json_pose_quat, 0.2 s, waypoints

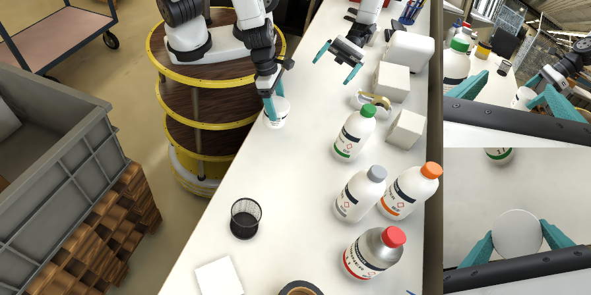R 437 73 122, 25 27 -93, 73 -69 0, 86. L 421 260 223, 55 -83 -7, -79 -55 27, 110. Camera 1025 -338 773, -58 21 -78, 33 94 1
{"right": {"position": [0.437, 0.073, 0.122], "rotation": [0.076, -0.902, -0.388, -0.173], "gripper": 0.086}, "left": {"position": [0.421, 0.260, 0.223], "rotation": [0.400, 0.685, -0.256, 0.552], "gripper": 0.110}}

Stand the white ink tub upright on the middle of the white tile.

{"right": {"position": [0.471, 0.046, 0.140], "rotation": [0.071, -0.905, -0.381, -0.176], "gripper": 0.081}}
